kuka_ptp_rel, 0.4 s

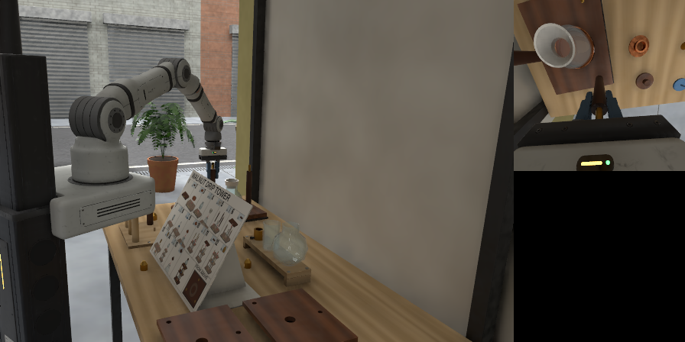R joints -16 67 62 0 51 138, 727 194 867, 0 0 -100, -85 52 0, 23. Torso joints 599. Base. Camera -591 -984 1293, 79 57 -22, 59 -81 3

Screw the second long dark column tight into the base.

PTP_REL {A1 0.01, A2 0.02, A3 -0.17, A4 0.02, A5 0.21, A6 25.06}
GRIP(38.3)
